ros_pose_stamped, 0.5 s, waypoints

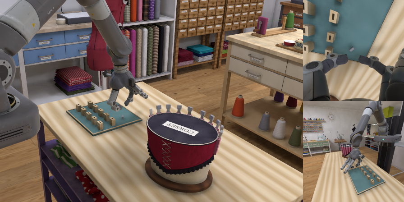R 657 178 848, 8 1 -100, 98 16 8, 25, tips 0 -25 158, 30 124 158, 0 23 160, -30 122 159. Base. Camera -201 -898 1520, 63 65 -42, 73 -68 4
pose: {position: {x: 0.6573, y: 0.1783, z: 0.8477}, orientation: {x: 0.648, y: 0.761, z: 0.030, w: 0.029}}
gripper: {position: 0.0250}
thumb: {thumb_x: 0.0000, thumb_y: -0.0255, thumb_z: 0.1580}
index: {index_x: 0.0303, index_y: 0.1237, index_z: 0.1579}
middle: {middle_x: 0.0000, middle_y: 0.0229, middle_z: 0.1596}
ring: {ring_x: -0.0303, ring_y: 0.1221, ring_z: 0.1593}
base: {forward: 0.0000, left: 0.0000, turn_left: 0.000}

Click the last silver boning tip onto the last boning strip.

pose: {position: {x: 0.6576, y: 0.1778, z: 0.8515}, orientation: {x: 0.818, y: 0.575, z: 0.007, w: 0.016}}
gripper: {position: 0.0252}
thumb: {thumb_x: 0.0000, thumb_y: -0.0259, thumb_z: 0.1580}
index: {index_x: 0.0303, index_y: 0.1251, index_z: 0.1574}
middle: {middle_x: 0.0000, middle_y: 0.0230, middle_z: 0.1595}
ring: {ring_x: -0.0303, ring_y: 0.1256, ring_z: 0.1559}
